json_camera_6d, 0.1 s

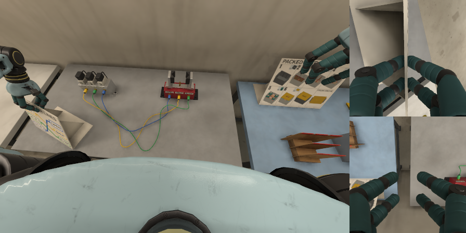R 383 -113 317, 0 43 90, -100 -7 3, 24, tips 19 -20 131, 19 20 131, -19 20 131, -19 -20 131. L -643 -41 544, -22 76 60, -40 49 -77, 0, tips 19 4 129, 19 -8 130, -19 -8 131, -19 5 131. Base. Camera 1507, 0 -43 -90
{"right": {"position": [0.383, -0.113, 0.317], "rotation": [-0.074, 0.899, -0.432, -0.997, -0.066, 0.032], "gripper": 0.024, "thumb": [0.019, -0.020, 0.131], "index": [0.019, 0.020, 0.131], "middle": [-0.019, 0.020, 0.131], "ring": [-0.019, -0.020, 0.131]}, "left": {"position": [-0.643, -0.041, 0.544], "rotation": [0.888, 0.416, -0.197, -0.402, 0.492, -0.772], "gripper": 0.000, "thumb": [0.019, 0.004, 0.129], "index": [0.019, -0.008, 0.130], "middle": [-0.019, -0.008, 0.131], "ring": [-0.019, 0.005, 0.131]}, "base": [0.000, 0.000, 0.000]}

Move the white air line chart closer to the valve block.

{"right": {"position": [0.383, -0.113, 0.317], "rotation": [-0.074, 0.899, -0.431, -0.997, -0.067, 0.031], "gripper": 0.024, "thumb": [0.019, -0.019, 0.130], "index": [0.019, 0.021, 0.131], "middle": [-0.019, 0.021, 0.131], "ring": [-0.019, -0.020, 0.131]}, "left": {"position": [-0.642, -0.049, 0.527], "rotation": [0.888, 0.415, -0.199, -0.402, 0.492, -0.772], "gripper": 0.000, "thumb": [0.019, -0.020, 0.112], "index": [0.019, 0.032, 0.098], "middle": [-0.019, 0.031, 0.098], "ring": [-0.019, -0.035, 0.097]}, "base": [0.000, 0.000, 0.001]}
